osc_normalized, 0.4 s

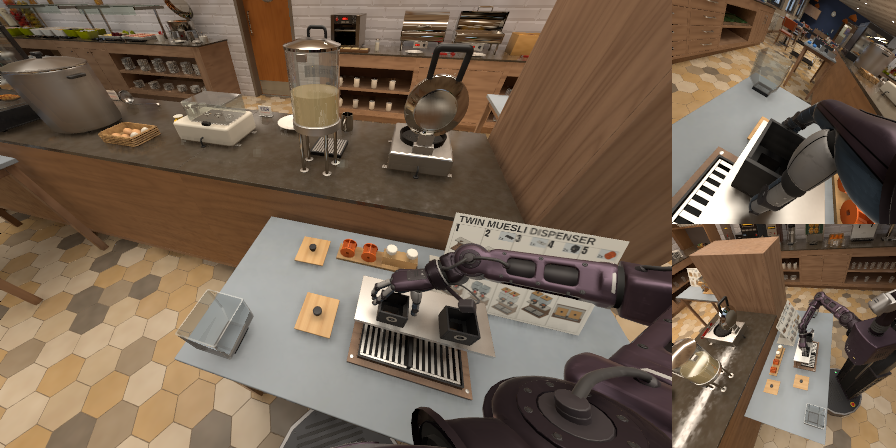R 320 -214 195, -14 26 -96, 50 85 16, 81, tips 13 -9 104, 20 85 106, 5 87 106, -8 34 53, -18 33 48. Base. Head -14 46. Camera 128 -23 713, 68 -17 -72, -25 -97 0

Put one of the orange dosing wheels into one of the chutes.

[0.003, -0.001, 0.183, 0.000, 0.000, 0.000, -0.98, -0.002, 0.007, 0.004, -0.001, 0.007, 0.000, 0.000, 0.000, 0.000, 0.001, 0.001, 0.006, -0.003, 0.001, 0.011, 0.000, 0.000, 0.000, 0.000, 0.000]
